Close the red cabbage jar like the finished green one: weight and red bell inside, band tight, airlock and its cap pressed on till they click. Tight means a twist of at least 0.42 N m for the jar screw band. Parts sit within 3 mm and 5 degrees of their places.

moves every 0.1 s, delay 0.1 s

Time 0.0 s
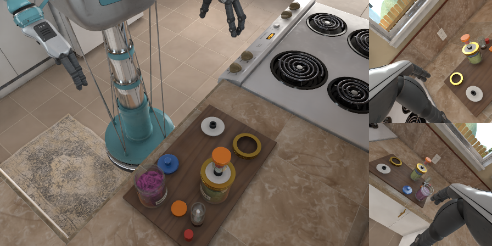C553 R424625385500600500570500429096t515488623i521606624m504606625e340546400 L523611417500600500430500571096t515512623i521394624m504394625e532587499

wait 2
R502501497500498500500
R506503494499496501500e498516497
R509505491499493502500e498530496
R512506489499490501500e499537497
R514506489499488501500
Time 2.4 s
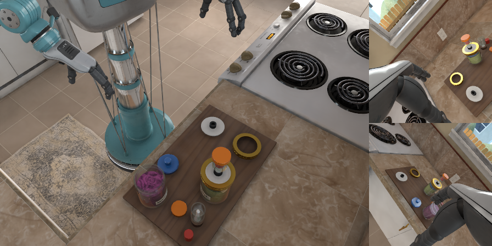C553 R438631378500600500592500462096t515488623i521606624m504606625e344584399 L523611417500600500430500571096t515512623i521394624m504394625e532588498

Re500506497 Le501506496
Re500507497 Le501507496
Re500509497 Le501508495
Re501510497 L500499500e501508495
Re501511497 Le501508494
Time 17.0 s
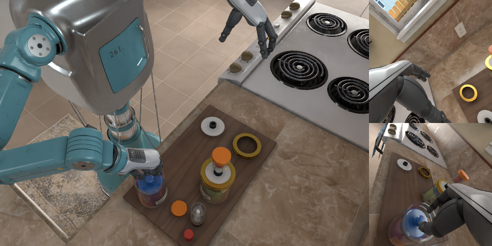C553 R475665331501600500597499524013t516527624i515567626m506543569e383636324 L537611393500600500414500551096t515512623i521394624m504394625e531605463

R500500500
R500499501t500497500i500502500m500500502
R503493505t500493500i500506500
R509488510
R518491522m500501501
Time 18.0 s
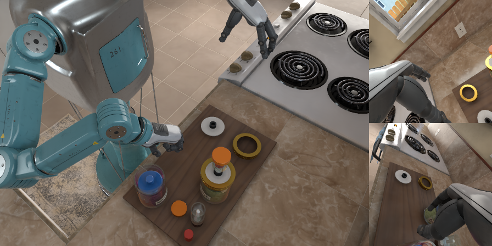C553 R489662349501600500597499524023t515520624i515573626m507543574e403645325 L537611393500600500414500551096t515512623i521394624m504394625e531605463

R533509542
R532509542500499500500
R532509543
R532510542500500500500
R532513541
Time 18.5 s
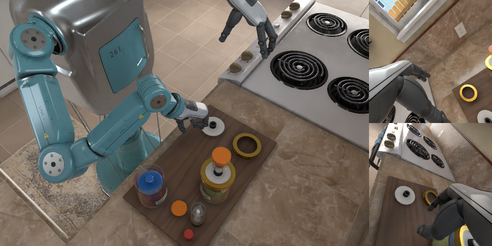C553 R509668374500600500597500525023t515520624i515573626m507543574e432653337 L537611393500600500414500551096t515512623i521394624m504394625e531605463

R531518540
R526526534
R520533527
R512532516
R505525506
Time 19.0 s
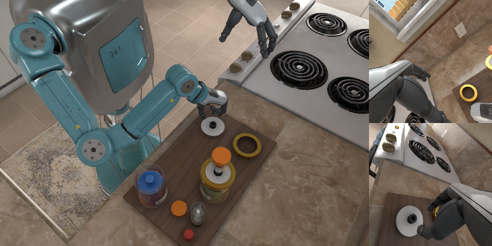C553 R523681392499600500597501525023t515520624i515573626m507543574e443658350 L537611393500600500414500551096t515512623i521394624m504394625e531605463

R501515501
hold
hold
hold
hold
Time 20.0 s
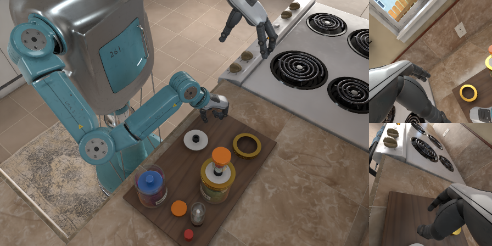C553 R524686393500600500597500525023t515520624i515573626m507543574e441660350 L537611393500600500414500551096t515512623i521394624m504394625e531605463

R489495489
R480491482
R474489476
R472492473
R474500475
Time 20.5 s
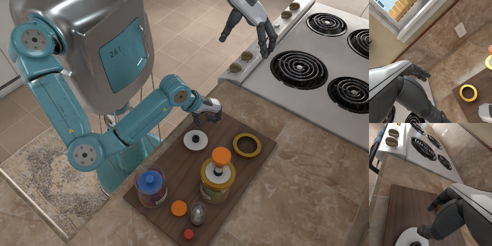C553 R514682384501600500597499524023t515520624i515573626m507543574e431659342 L537611393500600500414500551096t515512623i521394624m504394625e531605463

R484509484
R494514493
R499511498
hold
hold
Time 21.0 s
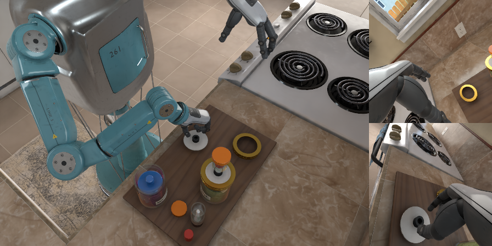C553 R509686378500600500597500525023t515520624i515573626m507543574e424660340 L537611393500600500414500551096t515512623i521394624m504394625e531606463

hold
R500505500
R500512500
R500515500
R500514499
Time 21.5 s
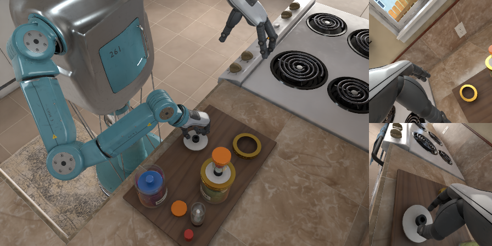C553 R508690378500600500597500524023t515520624i515573626m507543574e423661340 L537611393500600500414500551096t515512623i521394624m504394625e531605463

R500511500
R499507500
hold
R500501500
hold
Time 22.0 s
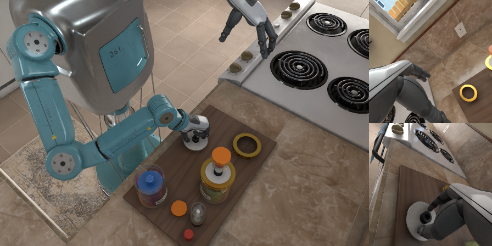C553 R508693378500600500597500525023t515520624i515573626m507543574e422662341 L537611393500600500414500551096t515512623i521394624m504394625e531605463

hold
Rt500503500i500497500
Rt500505500i500495500
Rt500505500i500494500
R500500500t500505500i500494500
Rt500504500i500494500
Rt499504500i500494500
Rt499504500i500494500
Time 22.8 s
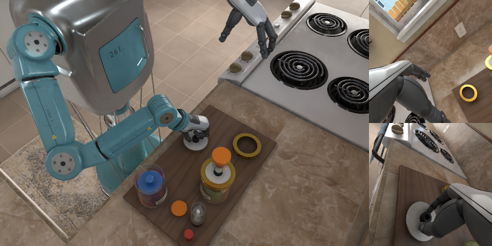C553 R508693378500600500597500525012t516527624i515566626m507543574e422662341 L537611393500600500414500551096t515512623i521394624m504394625e531605463

Rt500502500i500498500
Rt501504499i501495498
Rt501508498i502492497m500500497
R500499500t501511497i502489496
R500490500i501490497m500500497
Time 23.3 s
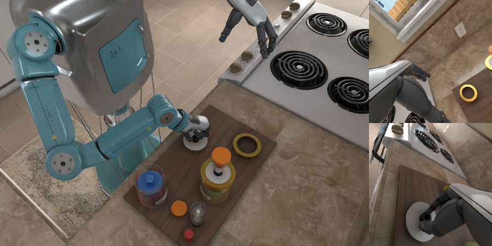C553 R508693378500600500597500525009t516528624i516563625m507544573e422662341 L537611393500600500414500551096t515512623i521394624m504394625e531605463

R500478499m500500497
R498463497m500500497
R496453494m500500497
R491450487
R485453478m500500497
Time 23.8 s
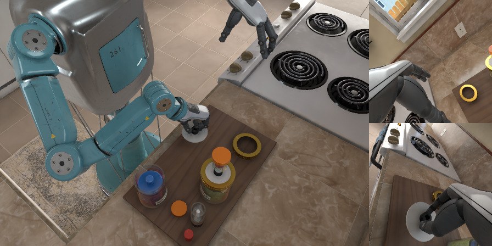C553 R507676376501600500597499525009t515529624i515562625m507544568e425657338 L537611393500600500414500551096t515512623i521394624m504394625e531605463

R478464468
R473475460
R470483456m500500497
R468487455
R468489455
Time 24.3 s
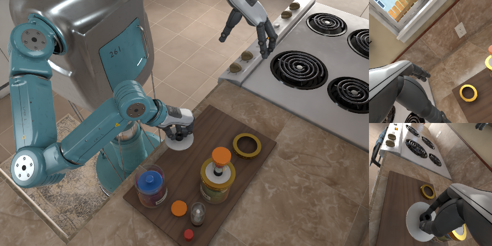C553 R492660355501600500597499525009t515529624i515562625m507544564e408645326 L537611393500600500414500551096t515512623i521394624m504394625e531606463

R469490454m500501499
R470493455
R471497458
R479505470
R488512483
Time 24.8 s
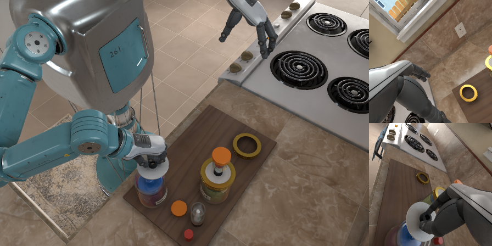C553 R477657334501600500597499525009t515529624i515562625m507545563e389636323 L537611393500600500414500551096t515512623i521394624m504394625e531606463

R495510493
R499504497
hold
hold
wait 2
R500500501
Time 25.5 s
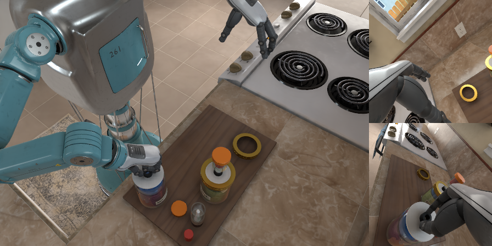C553 R475660331500600500597500525009t515529624i515562625m507545563e384634324 L537611393500600500414500551096t515512623i521394624m504394625e531605463

hold
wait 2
R500504500
R501508500
R500508500
R500507500
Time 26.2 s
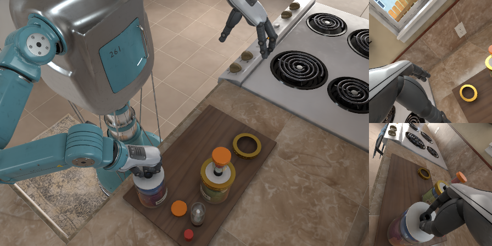C553 R475663331500600500597500525009t515529624i515562625m507545563e384635324 L537611393500600500414500551096t515512623i521394624m504394625e531605463

R500506500
R500506500
hold
R500501500
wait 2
Rt501505499i501495499
R500500500t500499500i500499500
Ri500501500
R500499500t500498500i500502500
R501490500t500498500i500502500
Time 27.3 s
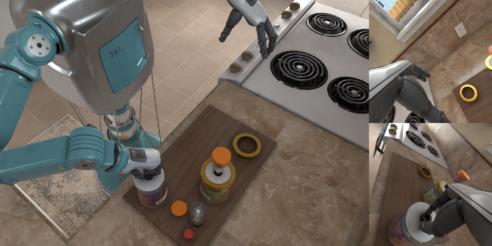C553 R475665331500600500597500525011t515528624i515563625m507545563e384635324 L537611393500600500414500551096t515512623i521394624m504394625e531605463

R504481502t500497500i500503500
R516477509t500492500i500509500m500500503
R530479517t500487500i500514500m500498507
R541490522t500484500i500518500m500498508
R546502525t500482500i500518500m499499507
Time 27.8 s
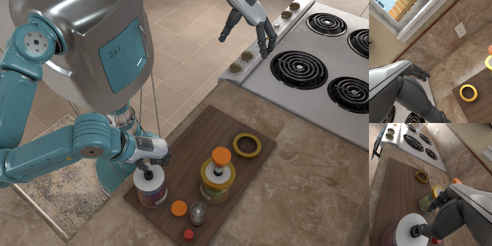C553 R484656336500600500597500525027t515518624i515575625m507543567e400639323 L537611393500600500414500551096t515512623i521394624m504394625e531605463

R547509527500500500500t500482500i500518500m499501505
R547512526t501483500i500518499
R547514526t500484498i500516498
R547514526
R546514526
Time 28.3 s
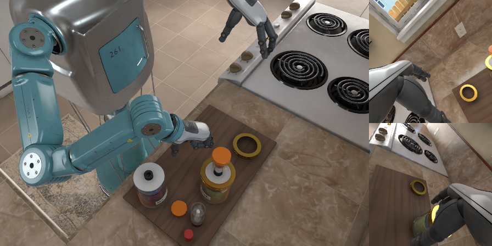C553 R510661350499600500597501525067t515492624i515604624m506544574e427645330 L537611393500600500414500551096t515512623i521394624m504394625e531605463

R546514526
R547515526
R547516525
R545518525
R543522524
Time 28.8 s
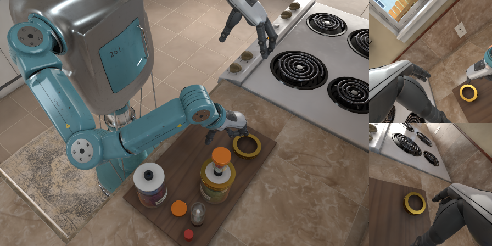C553 R535669363499600500597501525072t515488623i515606624m506544574e448645344 L537611393500600500414500551096t515512623i521394624m504394625e531605463

R537531520
R530536515
R518534509
R508527504
R502517500
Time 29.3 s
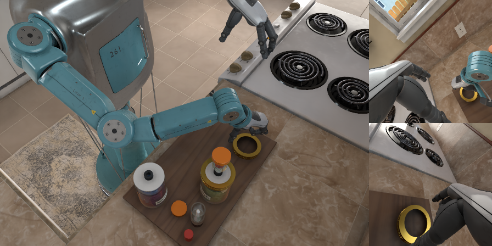C553 R550684372499600500597501525072t515488623i515606624m506544574e457647356 L537611393500600500414500551096t515512623i521394624m504394625e531605463

hold
hold
hold
hold
hold
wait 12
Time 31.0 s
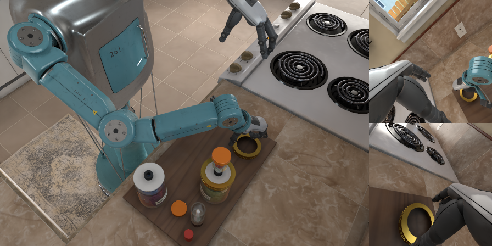C553 R551687372500600500597500525072t515488623i515606624m506544574e457648356 L537611393500600500414500551096t515512623i521394624m504394625e531605463

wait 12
Ri501500500m500500507
Ri503500500m499506526
Ri505500500m498531545
Ri505500500m498555542
Rm499551525
Rm500535507
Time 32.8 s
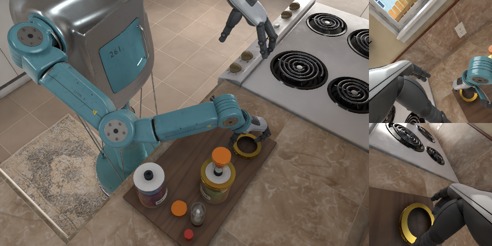C553 R551687372500600500597500525094t515488623i521605624m504590625e457648356 L537611393500600500414500551096t515512623i521394624m504394625e531605463

Rm500516500
hold
hold
R499507499
R499514499
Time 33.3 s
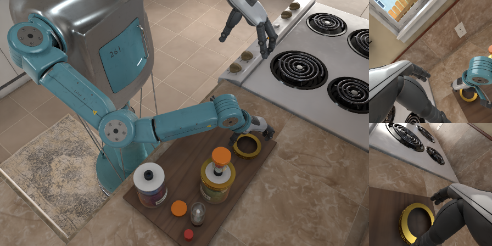C553 R550688372500600500597500525096t515488623i521605624m504606625e457648356 L537611393500600500414500551096t515512623i521394624m504394625e531605463

R499518500
R500516501
R500513500
R500508500
hold
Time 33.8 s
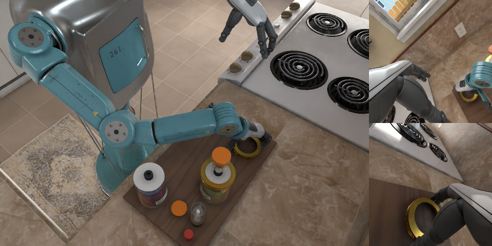C553 R550695372500600500597500525096t515488623i521605624m504606625e456651357 L537611393500600500414500551096t515512623i521394624m504394625e531605463

hold
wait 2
Rt500510502i500491502m500495501
Rt500511502i500490502m500490501
Ri500491501m500488500
Rt500503501i500498501m500501500
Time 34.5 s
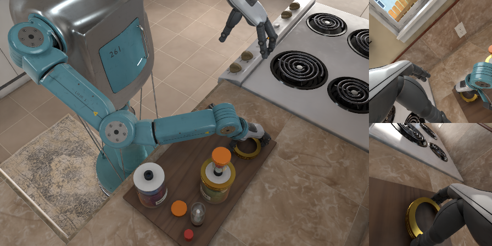C553 R550695372500600500597500525088t515495624i521598625m504598626e456651357 L537611393500600500414500551096t515512623i521394624m504394625e531605463

Rt501519502i500489502m500499500
Rt502535500i499479502m500494500
R500497500500499500500t502543497i499471501m501488500
R500489500500496500500i499470501m501488500
R495478499500491500500t502541496i499469500m501487500
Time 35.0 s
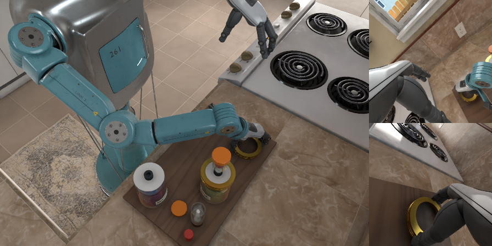C553 R550694372500600500596500527084t515500625i522598626m504599625e456650357 L537611393500600500414500551096t515512623i521394624m504394625e531605463

R484468496500483500500
R472465493500476500500
R461467491500473500500
R454473489500471500500 L498501498499500500500
R451478488500471501500 L494506494497501502500e501503502
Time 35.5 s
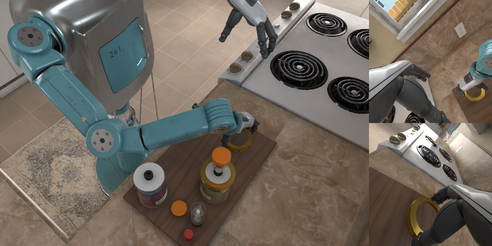C553 R534677368501600499577500564084t515499625i522598625m504598626e449647345 L536611393500600499414500551096t515512623i521394624m504394625e531606463

R450481487500471501500 L488513488494501504500e503503506
R450482484501471501500 L481522482490501506500e504505507
R451483481501471502500 L474527476487502507500e504507507
R453482477500470501500 L471531472486503509500e503511505
R454482474500470501500 L470532472485503510500e501521501
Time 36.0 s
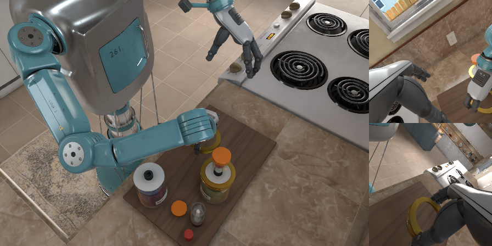C553 R511668361501600500539500592084t515499625i522598625m504598626e439644336 L527621383491598484415501553096t515512623i521394624m504394625e532608465

R457482470500471501500e484479482 L470533471485503510500e498531496
R459483467500471501500e483470479 L470533471485503510500
R460483464500471502500e484467481 L470533471485503510500
R462485463500471502500t504541496i497470500e485467484 L470533471485503510500
R464488463500472501500e484466486 L470533470485503510500
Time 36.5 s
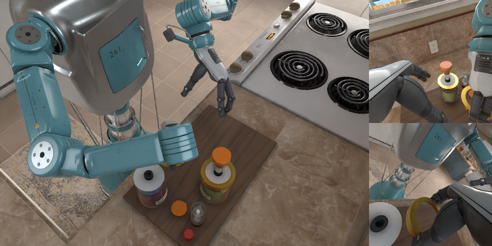C553 R486658342501600500480500598084t515499625i522598625m504598626e428629325 L508640365470585458419500558096t515512623i521394624m504394625e529628463

R467494466500475501500e483465488 L470533471485502511500
R475502476500481501500e488474492 L470534471486502511500
R485508485500487501500e493488497 L471536472486503510500
R494507493e498496499 L474539473486503510500
L477542476486502511500
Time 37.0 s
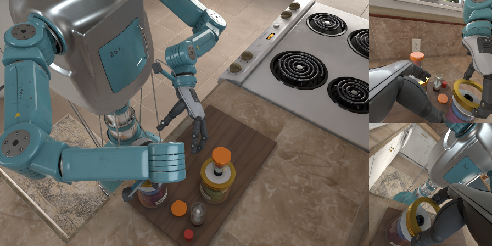C553 R475659331500600500452500588084t516499625i521598625m504598626e423619321 L493656350454567442422500562096t515512623i521394624m504394625e521644460

Rt501540496m501487500 L482547481486502511500
L487546486487502510500
L493538493490502507500
L498526498493501505500
L501514500
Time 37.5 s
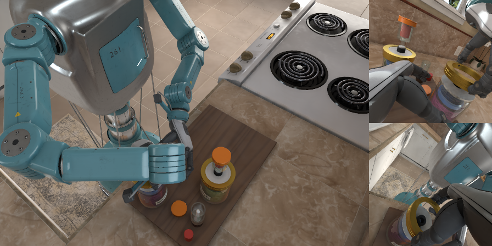C553 R475659331500600500452500588084t516499625i521598625m503598626e422619321 L484678342441543432425500566096t515512623i521394624m504394625e506665463

hold
hold
R499505499501500499500 L496502495e501495495
R499511498501500498500e496500499 L492505491e500493490
R499514498t500541496i499470500e496498499 L490507488e496494487
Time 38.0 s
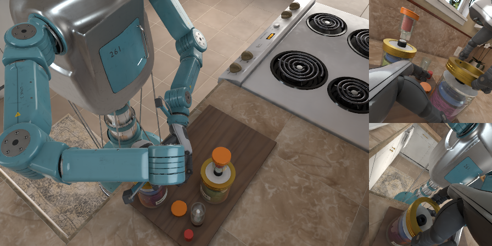C553 R475660331501600501452500588084t516499625i521598625m503598626e422619321 L484679341441542431425500566096t515512623i521394624m504394625e506664462

R499514499e498497499 L489509487e493495486
R500511500e499497499 L489508486e492494485
R500508500e500498500 L489508486e492494485
R500507500 L489508488e492495486
R500507500 L491506490e493495488
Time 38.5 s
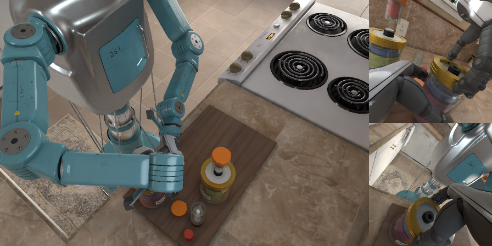C553 R475667331502600501452500588084t514499624i522597625m504598626e421618321 L477684334440542432425500566096t515512623i521394624m504394625e502661453

L495503494e496497493
R500502500 Le499499497
hold
hold
Lt500495501i500505501m500506500
Lt500489501i500511501m500511500
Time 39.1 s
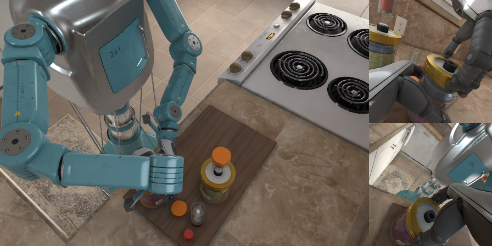C553 R475667330502600501452500588084t514499624i522597625m504598626e421618321 L476685332441542432425500566096t515512623i521394624m504394625e501660452

Lt500489501i500512501m500512500
Rt503541497 Lt500488500i500512500m500512500
Lt500497501i500501501m500499500
R500502500500500500500 Lt500482502i499509502m500503500
Lt501466500i499520502m500509500
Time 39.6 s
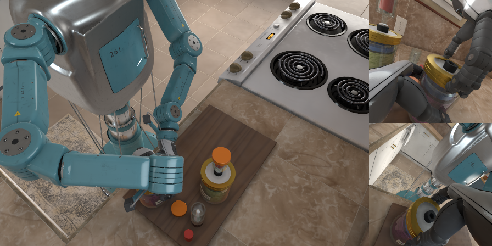C553 R475668330502600501452500588084t514499624i522597625m504598626e421618321 L476685332441542432424500566081t515502624i521405625m504405625e501660451

Lt502460497i499526500m500513500
R500502500500506500500 Li500526500
R500502500500517500500 Lt502461496i500527499m500514499
R499502501500530500500
R499502501500542500500e462500494
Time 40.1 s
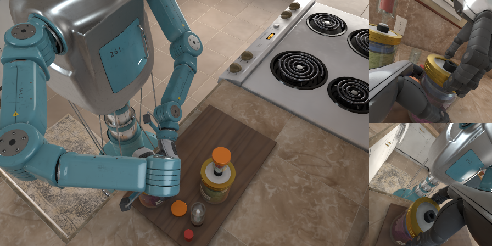C553 R475668331502600501461500592084t514499624i522597625m504598626e419619320 L476685332440542432425500566078t515499625i521406626m504405626e501660452

R499502501500549500500
R499503501500552500500
R500503501500552500500t504541497
R500502501500552500500e453493503
R500502501500551500500
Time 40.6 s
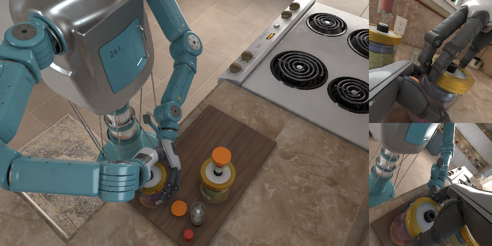C553 R474668331502600499545500589084t514499624i522597625m504598626e397618319 L476685332440542432425500566078t515499625i521406626m504405625e501660452

R500503501500549500500
R500503501500547500500
R500502501500545500500
R500502501500543500500
R501503501500543500500
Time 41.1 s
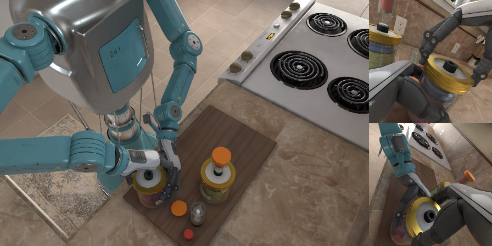C553 R475668332500600498599500515084t515499625i522597625m504598626e379615322 L476685332440542432425500566078t515499625i521406626m504405625e501660452

R501503501500544500500
R501502501500547500500
R502503500500550500500e534505493
R502503500500551500500
R502502500500552500500
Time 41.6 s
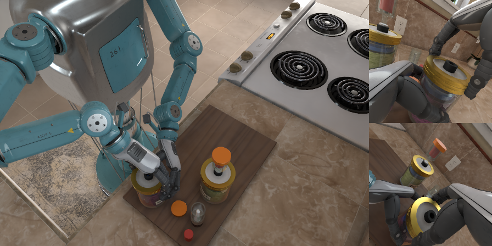C553 R475668332499600498582500443084t514499624i522597625m504598626e387616320 L476685332440542432425500566078t515499625i521406626m504405625e501660452

R502502499500552501500e556508498
R501503499500552501500
R501503499500552501500e552497505
R501503499500552501500t505541497i497471500e549480507
R501502499500546501500e538472507
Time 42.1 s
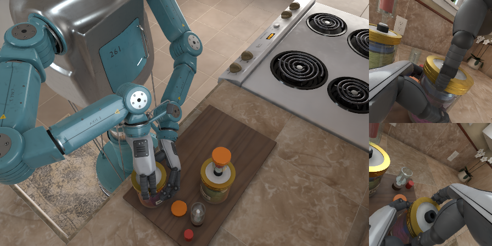C553 R476668331499600500502500400084t514499624i522597625m504598626e413619319 L476685332440542432425500566078t515499625i521406626m504405625e501660452

R500502499500536501500e528478508
R500502499500523500500e515487505
R500502500500511500500
hold
hold
